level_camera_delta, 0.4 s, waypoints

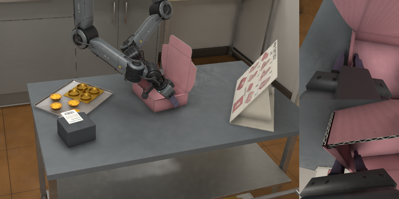R 173 977 1633, 53 82 24, -49 6 87, 30. L 71 977 1818, 47 82 33, 48 7 -87, 30. Base. Camera 1006, 3 51 86, 100 -6 0

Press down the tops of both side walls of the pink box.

R499467498483502530500 L498468498484497529500 B500500500
